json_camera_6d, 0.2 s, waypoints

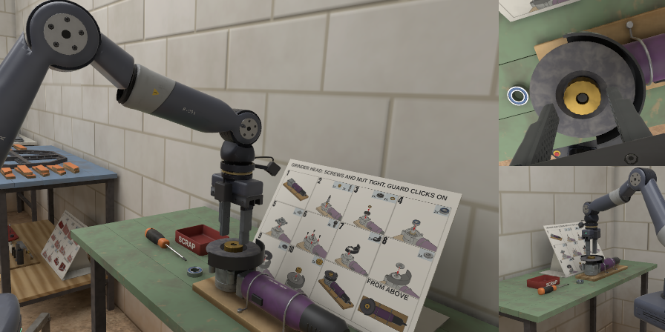R -32 142 787, -6 98 17, 68 16 -71, 51. Camera 411, 6 -98 -17
{"arm": {"position": [-0.032, 0.142, 0.787], "rotation": [0.727, -0.077, 0.682, 0.684, 0.163, -0.711], "gripper": 0.051}}

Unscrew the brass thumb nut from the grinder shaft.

{"arm": {"position": [-0.032, 0.154, 0.790], "rotation": [0.727, -0.080, 0.682, 0.684, 0.163, -0.711], "gripper": 0.051}}
